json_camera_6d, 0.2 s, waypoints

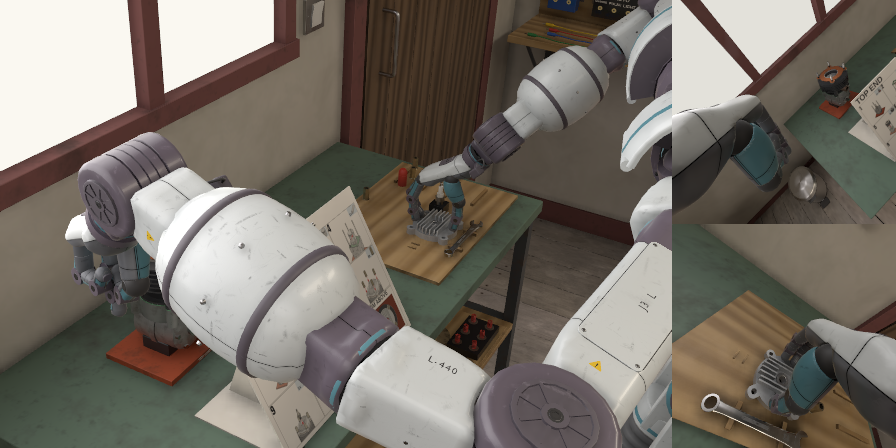R 223 -14 1978, -3 86 52, -85 -30 44, 69, tips 21 13 153, 30 102 155, 6 102 154. L -264 98 1053, -3 86 51, 67 40 -63, 0, tips 30 -55 100, 26 -61 154, 8 -55 93. Base. Camera 1038, 3 -86 -51
{"right": {"position": [0.223, -0.014, 1.978], "rotation": [-0.532, 0.422, -0.734, -0.846, -0.298, 0.442], "gripper": 0.069, "thumb": [0.021, 0.013, 0.153], "index": [0.030, 0.102, 0.155], "middle": [0.006, 0.102, 0.154]}, "left": {"position": [-0.264, 0.098, 1.053], "rotation": [0.744, -0.321, 0.585, 0.667, 0.402, -0.627], "gripper": 0.000, "thumb": [0.030, -0.055, 0.100], "index": [0.026, -0.061, 0.154], "middle": [0.008, -0.055, 0.093]}, "base": [0.000, 0.000, 0.000]}

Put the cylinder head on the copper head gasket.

{"right": {"position": [0.223, -0.013, 1.978], "rotation": [-0.532, 0.422, -0.734, -0.846, -0.296, 0.443], "gripper": 0.061, "thumb": [0.021, 0.019, 0.153], "index": [0.030, 0.096, 0.155], "middle": [0.006, 0.097, 0.154]}, "left": {"position": [-0.264, 0.098, 1.053], "rotation": [0.744, -0.321, 0.585, 0.667, 0.402, -0.628], "gripper": 0.000, "thumb": [0.030, -0.055, 0.100], "index": [0.026, -0.060, 0.154], "middle": [0.008, -0.055, 0.093]}, "base": [0.000, 0.000, 0.000]}
